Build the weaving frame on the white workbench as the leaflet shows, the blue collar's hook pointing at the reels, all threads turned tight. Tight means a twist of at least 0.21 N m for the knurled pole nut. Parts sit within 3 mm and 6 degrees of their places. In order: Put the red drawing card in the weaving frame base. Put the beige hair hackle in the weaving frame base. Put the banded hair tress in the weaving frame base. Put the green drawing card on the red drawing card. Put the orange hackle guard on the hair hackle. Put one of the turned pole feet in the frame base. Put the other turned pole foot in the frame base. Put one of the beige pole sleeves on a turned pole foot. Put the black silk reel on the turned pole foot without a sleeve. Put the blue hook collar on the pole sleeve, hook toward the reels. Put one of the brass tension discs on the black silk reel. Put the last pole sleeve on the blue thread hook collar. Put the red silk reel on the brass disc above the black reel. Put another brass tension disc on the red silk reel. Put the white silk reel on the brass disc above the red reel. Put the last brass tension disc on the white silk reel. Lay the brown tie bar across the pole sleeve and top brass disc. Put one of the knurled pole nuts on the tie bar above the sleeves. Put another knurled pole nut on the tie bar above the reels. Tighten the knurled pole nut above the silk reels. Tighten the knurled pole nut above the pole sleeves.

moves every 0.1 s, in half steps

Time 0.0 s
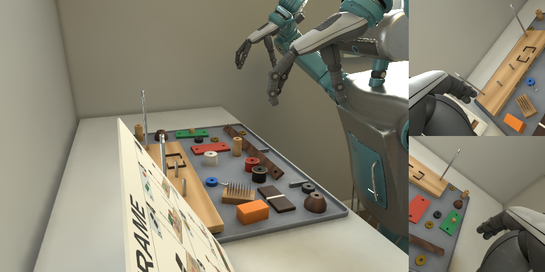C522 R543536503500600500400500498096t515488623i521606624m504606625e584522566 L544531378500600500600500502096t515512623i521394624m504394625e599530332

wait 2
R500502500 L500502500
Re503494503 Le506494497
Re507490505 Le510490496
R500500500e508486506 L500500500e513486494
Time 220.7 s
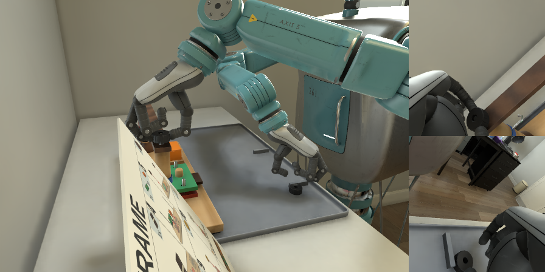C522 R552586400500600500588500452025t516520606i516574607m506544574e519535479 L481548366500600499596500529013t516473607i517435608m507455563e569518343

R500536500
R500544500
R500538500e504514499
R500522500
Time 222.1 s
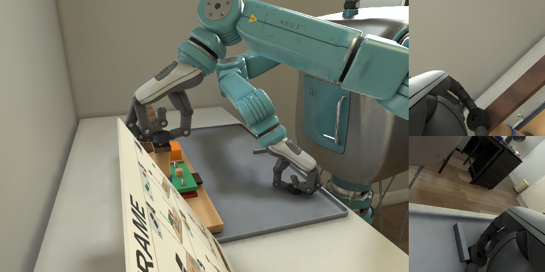C522 R552595400500600500587500452015t517525607i517566608m506544574e520539479 L481548366500600499596500529013t516473607i517435608m507455563e569518343

Rt500501499i500498499m500500499
Rt500504498i501495497m500500497
R500498500t500507498i501493497
R496482501i501494497m500500497
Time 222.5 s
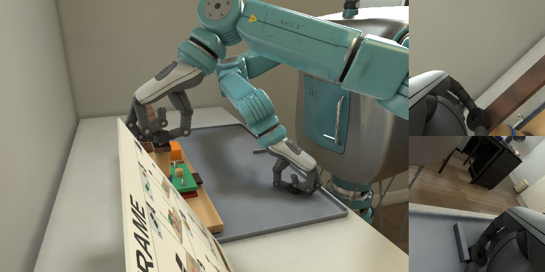C522 R552595400500600500587500452014t517526606i518565607m506544572e520539479 L481548366500600499596500529013t516473607i517435608m507455563e569518343

R488462505500504500500t500507498i501492497m500500497
R462452518500514500500m500500497
R436448533501526499500m500500497
R417450542501534499500m500500497
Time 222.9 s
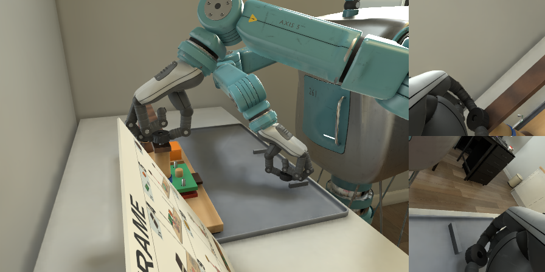C522 R544586404500600500582500443013t517527607i517566608m506544568e515534485 L481548366500600499596500529013t516473607i517435608m507455563e569518343

R411450545500536500500e461464576
R408452548500536500500m500500497e466462576
R408452548500536500500
R410452546500536500500m500500497
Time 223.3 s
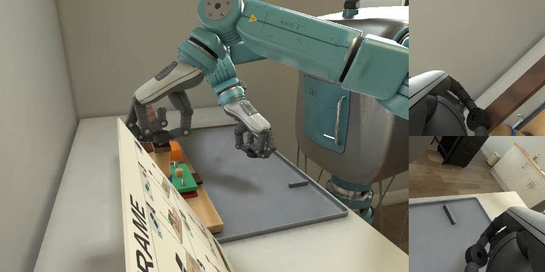C522 R526575413500600500565500424013t517527607i517566608m506544565e508527501 L481548366500600499596500529013t516473607i517435608m507455563e569518343

R408450545500536500500
R408452545500536500500
R410452546500534500500m500501499
R410452546500534500500e495466548
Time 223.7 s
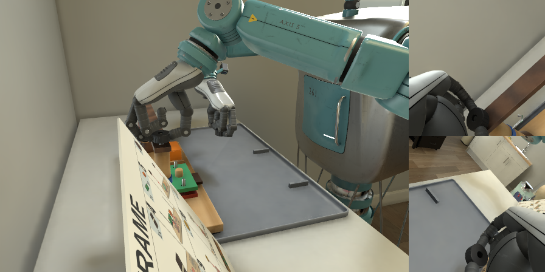C522 R507565423500600500544500410013t517527607i517566608m506544563e505522513 L481548366500600499596500529013t516473607i517435608m507455563e569518343

R408450548500536500500
R407452546501536501500
R410452546503536500500
R408452545500536500500
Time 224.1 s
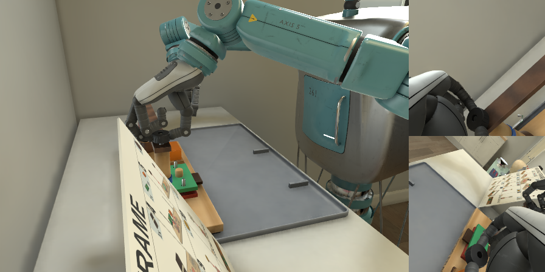C522 R490556431500600500522500403014t517527607i517566608m506545563e505515521 L481548366500600499596500529013t516473607i517435608m507455563e569518343

R410452546500536500500
R410452546501536501500e503468516
R410450546501536501500e503466506
R413454544500534500500e504470502
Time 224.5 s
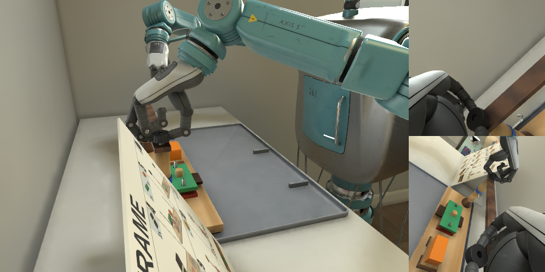C522 R469545442500600500493500400014t517527607i517566608m506545563e506510525 L481548366500600499596500529013t516473607i517435608m507455563e569518343

R420464540500532500500
R446490527501522501500
R471514513501510501500
R488518505
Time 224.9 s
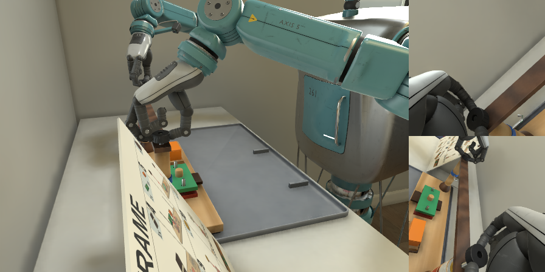C522 R457542448500600500477500403014t517527607i517566608m506545563e506508524 L481548366500600499596500529013t516473607i517435608m507455563e569518343

hold
hold
hold
R501504499
R500508500
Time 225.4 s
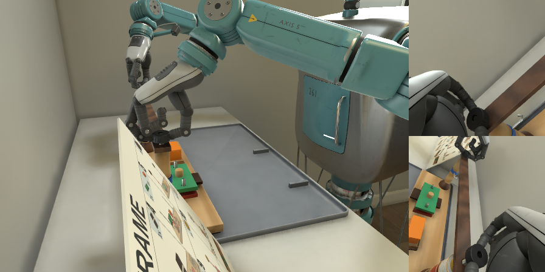C522 R457543448500600501477500403014t517527607i517566608m506545563e506508524 L481548366500600499596500529013t516473607i517435608m507455563e569518343

R500512500
R500512500
R500512500
R499512501
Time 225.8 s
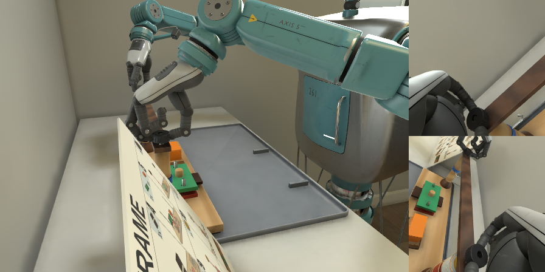C522 R457545448500600501477501403014t517527607i517566608m506545563e506509525 L481548366500600499596500529013t516473607i517435608m507455563e569518343

R500512500
R500512500
R500510500
R500508500
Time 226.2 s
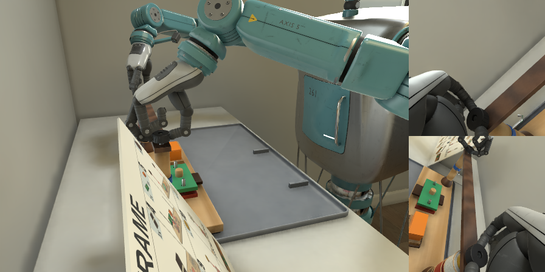C522 R457548448500600500477500403014t517527607i517566608m506545563e506511525 L481548366500600499596500529013t516473607i517435608m507455563e569518343

R500504500
hold
R500500500
hold
L500500500
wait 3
R500500500500514500500t501507497i502490497 L500500500500514500500t499493496i502510496
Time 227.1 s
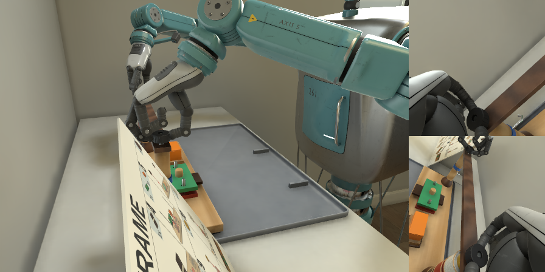C522 R457548448500600501477501403014t517527607i517566608m506545563e506511525 L481548366500600499596500528013t516473607i517435608m507455563e569518343

R500500500500530500500i502490496 L500500503501530501500
R499500501500556500500 L500500503501556501500
R501502501500576500500t501508496 L500500503501576499500
R501502501499590501500 L500500503500590497500
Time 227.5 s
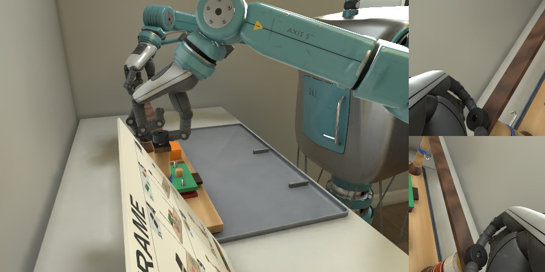C522 R457548448500600501438500421014t517527607i518566608m506545563e506507529 L481548366500600499599500486013t516473607i518434608m507455563e571520342

R501502501497596500500e506454489 L499500501499592499500
R503502500499602499500 L500500503500582500500
R503502500499604499500 L501500501500568500500
R501502499500604500500 L501500501500542500500
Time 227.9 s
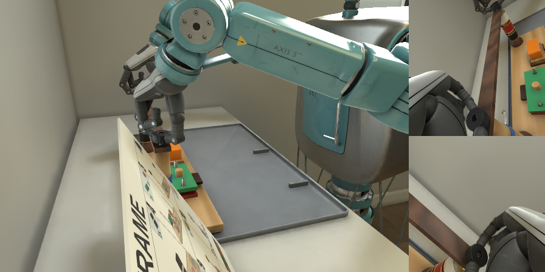C522 R457548448500600500402500481014t517527606i518566608m506545563e508499524 L481548366500600500578500437013t515473607i518435608m507455563e566521346

R501502499500604500500 L501500501499518501500
R501500499500606500500e511490401
R501502499500604500500
R501500499500590500500
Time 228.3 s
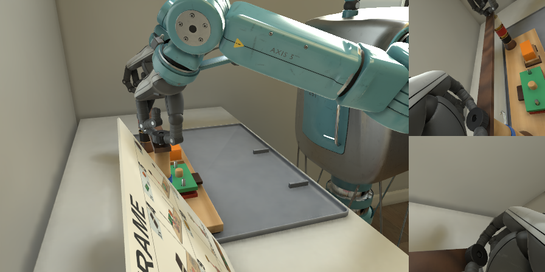C522 R457548448499600500414499551014t517527606i518566608m506545563e509497505 L481548366499600500575501434013t515473607i518434608m507455563e565521347

R501500499499572499500
R501500499499542499500
R501500499501518499500
hold
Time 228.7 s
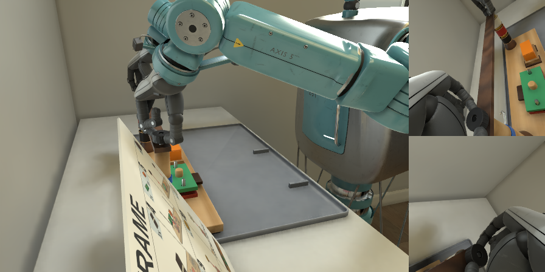C522 R457548448499600501430499572013t517527607i518566608m506545563e512500494 L481548366499600500575500434013t515473607i518435608m507455563e565521347

hold
R501500499499486499500t501506498i501492497 L500496500499486499500t501495498i501508497
R500498500499468499500t500502499i500497499 L500494500499470499500t500498499i500503499
R500498500499444499500t500499500i500501500e487482563 L500494500500444500500t500501500i500499500e530492476
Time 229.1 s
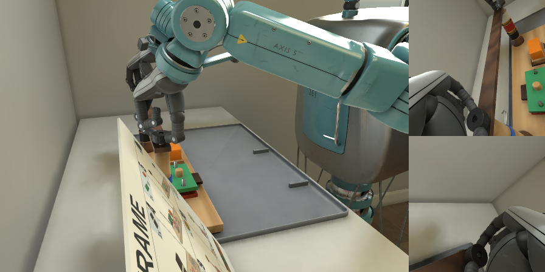C522 R457548448500600500420500560014t517527607i517566609m506545563e511499497 L481547366500600499584499445013t515473607i517434609m507455563e566521346

R500498500500422500500 L501496499500422500500
R501500501500404500500t499498500i500502500 L503496500499404501500t500502500i500498500
R499500501499394499500t499497500i500502499e490500606 L501498501499394501500t500503500i500498499
R499502501499390499500 L500500500501388501500t500504500i500498499
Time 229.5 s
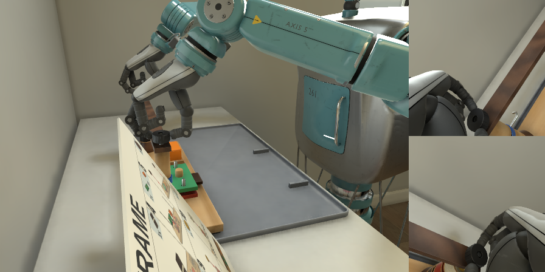C522 R457547448500600500400500496018t516524607i517569608m506545563e508498516 L481547366501600498599500511017t515476607i518432608m507455563e571518342

R500500500499388499500i500502500m500500501 L500500500503386503500t500502500i500498500
R500500500500390500500t500500499i500501500m500499505 L500500500500388503500t500500499m500500502
R497500500500396500500t501501500m500499506 L499500501499394501500t501499500i499499500m500501505
R497500500499400499500m500499507 L500500500500398500500m500502507e439484563
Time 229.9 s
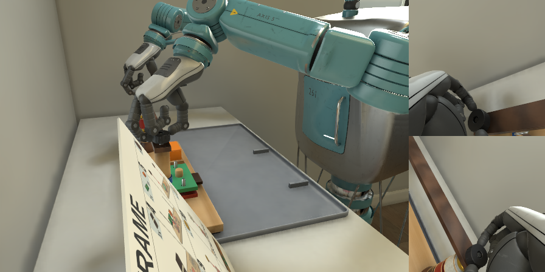C522 R457547448500600501431500428018t517524606i517570608m506544568e507504529 L481547366500600499564501577019t515477607i517430608m507456566e562516350

R497502500499402499500m500500506 L501502501500400500500t502499500m500501507
R497500500500406500500m500500505 L501500501500406500500m500500506e447468572
R499502499500418500500 L500502503500420500500e460458566
R501500499499438501500m500500502 L500498500500438500500m500500503e472460555
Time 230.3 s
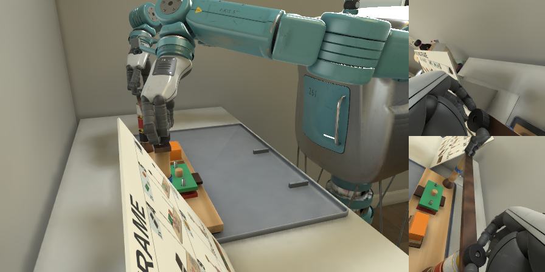C522 R457547448501600500485500401018t517524607i517570608m506543573e506511524 L481547366500600499507501600018t517476607i517430608m506456573e551510363

R501502499499466501500 L500500500500466500500
R500500500501488501500
hold
hold
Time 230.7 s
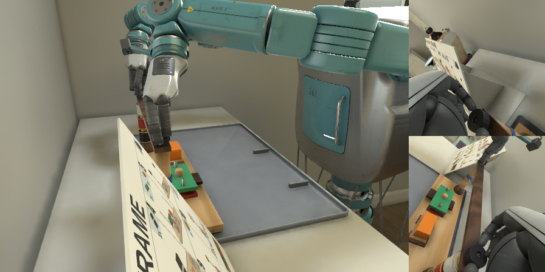C522 R457547448500600500495500400017t517524607i517570608m506543574e505512520 L481547366500600499497501600018t517476606i517430608m506457574e549507368

R500500500500514500500t500501500i500499500 L500500500500514500500t500499500i500502500e511490485
R500500500500530500500t500505500i500495500 L500500500500530500500t501495500i501506500e520482471
R501500501500556500500 L501498499500556500500
R501498501500576500500t500499500i501495500e509470549 L501500499500576500500i501506500
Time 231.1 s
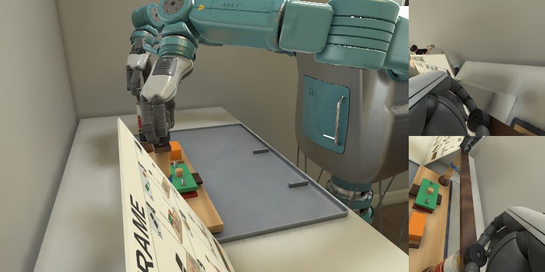C522 R457548448500600500467500406014t517527607i517567608m506543574e506511526 L481547367500600499526501597013t518473607i517433609m506457574e553505362

R501500501500590500500t500500499i500498499 L501500499500590500500t499501499i500502498
R500500500500596500500t501504498i501495497m500500498 L500502500501596499500t499497498i501505497m500500498
R499500501500600500500t501508497i501493496m500500497e509452489 L500502500501600499500t499494497i501508496m500500497
R501500501499606501500t501508497i501492496m500500497 L500500500500606500500t500492497i502508496m500500497
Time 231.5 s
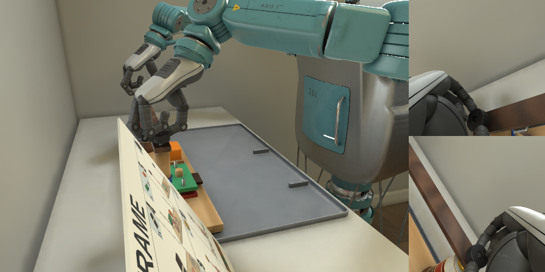C522 R457548448500600501420501439013t517527606i518566608m506543572e507502529 L481547366500600499575500566013t518473606i517434608m507457573e565507348

R501498501499610501500t500509497i501491496m500500497 L500500500500608500500t500492497i502509496m500500497
R501498501497610500500m500500497 L500500500500608500500t500492497i502510496m500500497
R501498501499608499500m500500497e506484408 L500500500501608499500m500500497
R501498501500606500500m500500497 L499500499501606499500m500500497
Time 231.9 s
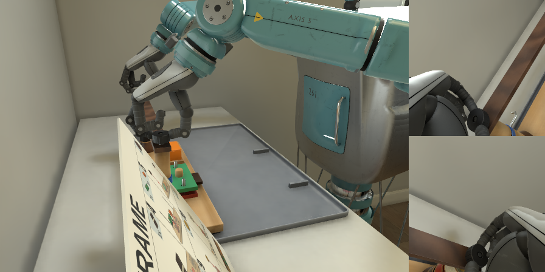C522 R457548448500600500402500521013t517527606i517566608m506543568e508497514 L481547366500600499599500486013t518473606i518434608m507457569e573512341

R501498501501602501500 L499500499500602500500
R501500501500586500500m500500497 L499500501500586500500m500500497
R501500501500566500500e519510426 L499500501500566500500
R503500500500536500500m500500497 L500498500500538500500m500500497
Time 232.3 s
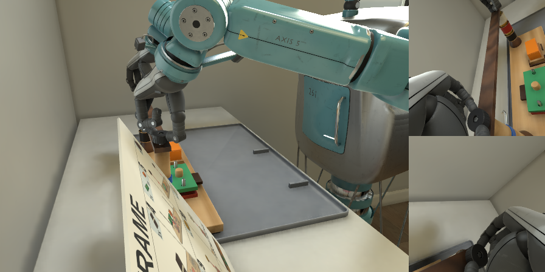C522 R457548448500600500426500567013t517527607i517566608m506544566e512499495 L481547366500600499579500439013t518473606i518434608m507456566e567515345

hold
hold
R501500501500500500500m500501499 Li501509496m500499498
L500500500t499493497
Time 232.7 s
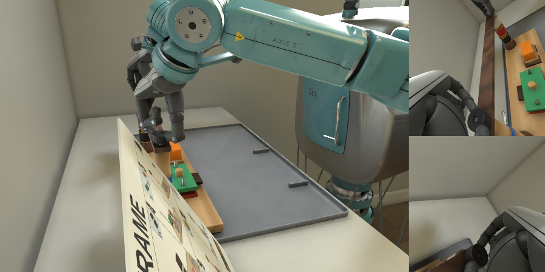C522 R457548448500600500431500572013t517527606i517566608m506544563e512499493 L481547366499600499575500434013t518473606i518434608m507456563e566515346

hold
Lm500499500
hold
R501498499500492500500t500505498i501495498 L500500500500494500500t500496498i501505498
R500498500500478500500t500501500i500499500 L500500500500480500500t500499500i500501500m500501500
R500500500499458501500t500499500i500501500 L500500500500460500500t500501500i500499500
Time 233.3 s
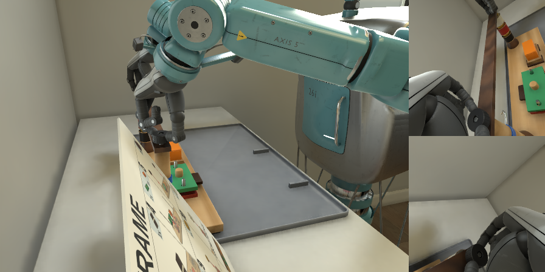C522 R457548448500600501427500568013t518527606i517567608m506544563e512498495 L481547366499600499579500438014t518473606i517434608m507455563e567515345

R500500500500434500500t500498500i500502500 L500500500500436500500t500502500i500498500
R499500501499414499500t499497500i500502499 L501500499500416500500t500503500i500498500
R499500501499402499500i500502500e486494601 L503500500501402501500i500498500
R500500500499396499500 L501500501501394501500
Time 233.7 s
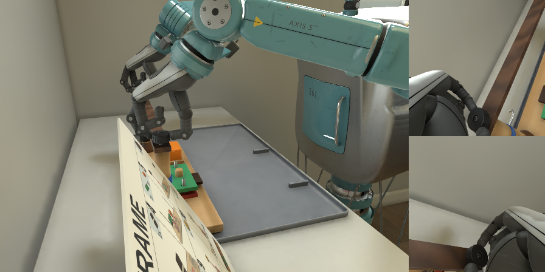C522 R457548448500600500402500519018t517524607i517569608m506544563e509496512 L481547366500600498599500488017t518476607i517431608m507456563e573513341

R500500500500390500500e495512593 L499498501501390501500e479470519
R500502500499388499500m500499505 L499500501501388501500
R499500501499392499500m500499507 L500498500500392503500m500500504
R497500500497398500500m500499508 L500498500500398503500t499500500m500501507
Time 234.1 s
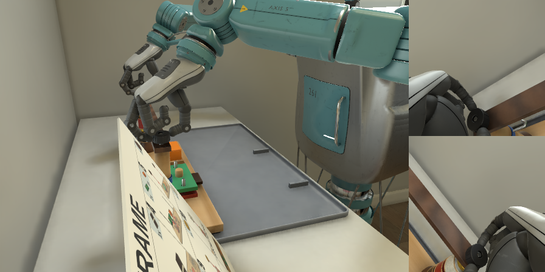C522 R457548448500600501412501453018t517524607i517570608m506544565e507501528 L481547366500600499584500554018t518476607i517431608m507456563e566508347

R499500499497402500500m500500506 L500500500500402500500m500502507
R499500499500404500500m500500504 L500502503500402500500m500500506e437492573
R497500500500410500500 L500502503500408500500m500499505e448484574
R499500499499422501500m500500502e491534449 L501500501500422500500e458474567
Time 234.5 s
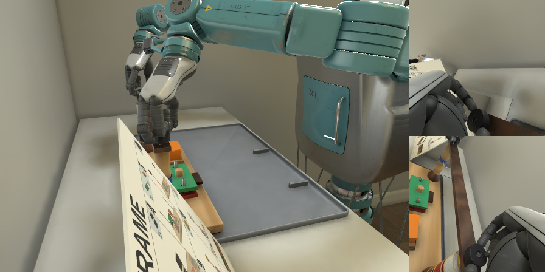C522 R457547448500600500469501405018t517524607i517570608m506543573e506509527 L481547366499600499523501597018t517476607i517431608m507457572e554506361

R501500499499442501500 L501500501500444500500e470474557
R501504499500470500500 L501500501500472500500
hold
Lm500500501
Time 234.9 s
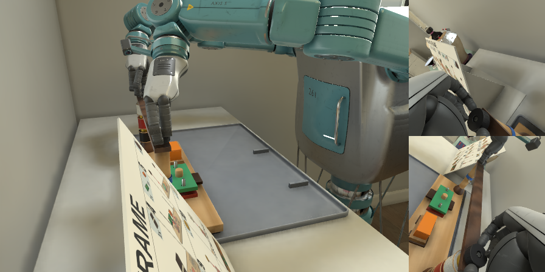C522 R457548448500600499495499400018t517524607i517570608m506543574e505513520 L482547367500600499497501600018t517476607i517431608m507456574e550503368

L500500500
hold
hold
R500500500500514500500t501505500i501494500 L500500500500514500500t500495500i500506500
R500500500500530500500 L500500500500530500500
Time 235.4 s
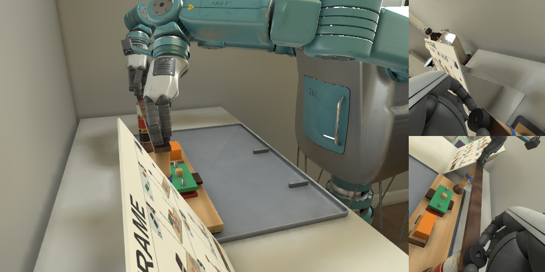C522 R457548448500600500492500400017t517524607i517569608m506543574e505513521 L482547367500600499501501600017t517476607i517431608m507456574e550503367

R500498503501554501500 L500500500500556500500
R501498501501576501500t500500499i500498499 L500500500500576500500t500500499i501502498
R501500501500590500500t500503498i500495497m500500498e509462537 L501500499501590499500t500497498i501505497m500500498e557496429
R503500500497596500500t501507497i501492496m500500497 L500500497501594499500t500494497i502508496m500500497
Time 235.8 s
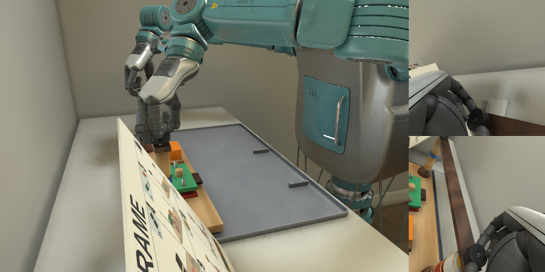C522 R457548448500600501453501412014t517526607i518566609m506543574e506508529 L482547366500600499540501591014t517474607i517434608m507456574e559502355

R503500500497600500500t501508497i501492496m500500497 L500500500500600500500
R503500500499606499500t501509497i502490496m500500497 L500500500500606500500t500495498i501506497m500500497
R501498499500610500500m500500497e503464438 L500500500500608500500t500498499i500504498m500500497e552518453
R501498499500610500500m500500497 L500500500500606500500t500497499m500500497
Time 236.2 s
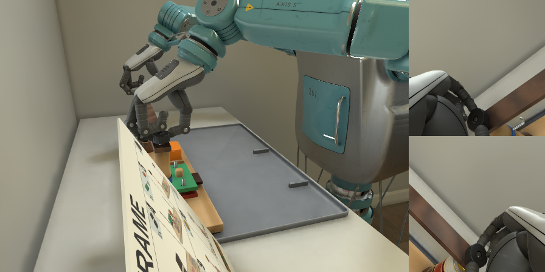C522 R457548448500600500403500474013t517527606i518566608m506543570e507501524 L481547366500600499595500532013t518473606i517434608m507456570e571506343

R501500499500606500500m500500497 L499498501501604499500t500496498i501507497m500500497
R501500499500604500500e510490397 L499500501500604497500t499495498m500500497
R501500499500600500500m500500497 L499500501500600500500t500494498i502509497m500500497
R501500499500588500500 L499498501500586500500i502509496m500500497
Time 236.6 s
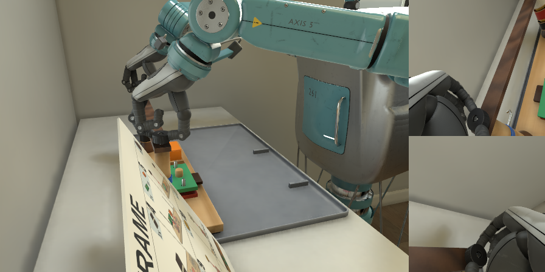C522 R457548448499600500411500545013t517527607i518565609m506543567e509498505 L481547366500600499592500461013t517473606i517434608m507456567e572511342

R501500499501570499500m500500497 L499498501500568500500t500492497i502510496m500500497
R501500499501540499500 L500500500499540501500
L500500500499516501500t500493497i501509496m500499498
R501500499499504499500t502508497m500501498 Lt500496499i501506498
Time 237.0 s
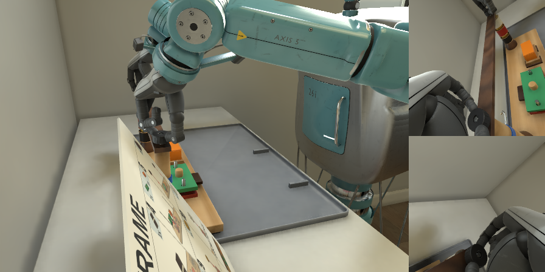C522 R457548448499600500429499571013t516527607i518566609m506543564e511501494 L481547366499600499575500434013t518473606i518434608m507456564e567513345

Lt500497499
hold
R500500497501492499500t501504499i501495498 L500500500500494500500t500498499i500503499
R500500497501480499500t499500500i500499500m500499501 L500500500500480500500t500500499i499500500
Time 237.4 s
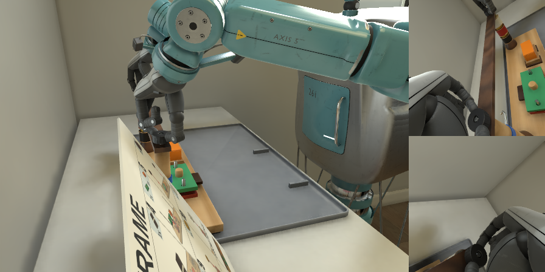C522 R457548448499600500429499570013t517527607i518566609m506544563e511501494 L481547366499600499576500435013t518473607i518434608m507455563e567513345

R499500499499458499500t500499500i500501500 L501500499500458500500t500501500i500499500e526486482
R500500500499432499500t500498500i500502500 L501500499500434500500t500502500i500498500
R501500501499414499500t500497500i500502499e485484594 L501500501500414500500t500503500i500498500
R501500501500404500500t499497500i500503500 L501500501500404500500i500498499
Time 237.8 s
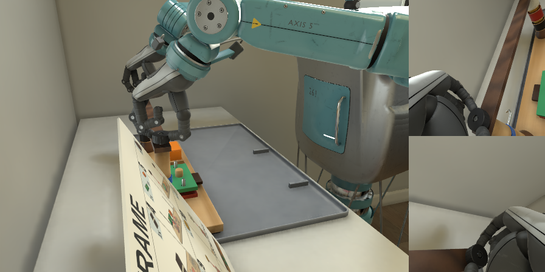C522 R457548448500600500406500534016t517525607i518568609m506543564e508498508 L481547366500600499596499472016t518475607i517432609m507455563e573509341

R499500501501400499500i500502500 L501500499501398501500
R500500500500394497500t500500499i500502500m500500504 L500500500501392501500i500498500m500501501
R499500501499390499500m500500506e497526578 L499500501501388501500m500501504e458468537
R499500501499392499500t501501500i500500499m500500506 L499498501500390503500m500501505
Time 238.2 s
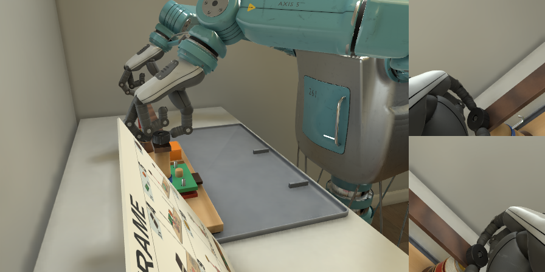C522 R457548448500600501405501470018t516523607i518570609m506543565e507501526 L482547366500600499593500536019t518476607i517430608m507455563e569504345

R497500500500396500500i499500499m500500506 L500498500499394501500t499500500i499500500m500500506
R497500500499400499500m500500505 L500500500500398500500m500500506
R497500500499402499500 L500500500500402500500i500501499m500500506e440490573
R499502499499410501500 L500502503500410500500
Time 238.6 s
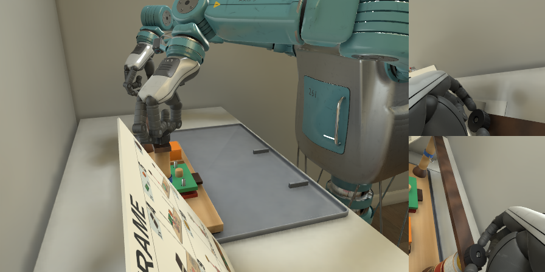C522 R457548448501600500456501410018t517524607i517570608m506543573e506509528 L481547366500600499537501593018t517476607i517430608m507456572e557501358

R500502497499422501500 L501500501500424500500
R501502499500446500500 L501502501500446500500
R501500499500474500500
hold
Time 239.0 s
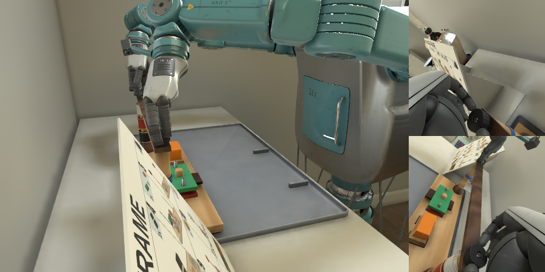C522 R457548448501600499495499400018t517524607i517570608m506543574e505513520 L482547366500600499498501600018t517476607i517430607m507456574e550502368

L501500501500500500500
R500500500501500501500
hold
R499500501500502500500t500503500i500497500 L500500500500502500500t500497500i500502500
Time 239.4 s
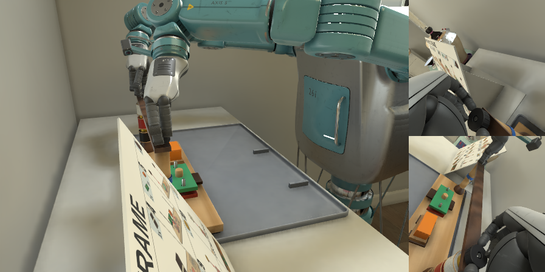C522 R457548448500600500495500400018t517524607i517570608m506543574e505513520 L482547367500600499497501600018t517476607i517430607m507456574e550502368

R499500501500514500500t501505500i501495500 L500500500500514500500t500495500i500505500
R499500501500530500500e503490530 L499500499500530500500
R500498503500554500500t500498500i501495500 L499498499500554500500t501497500i500499500
R501500501500576500500t500500499i500498499 L499500499500576500500t500501499i500501499
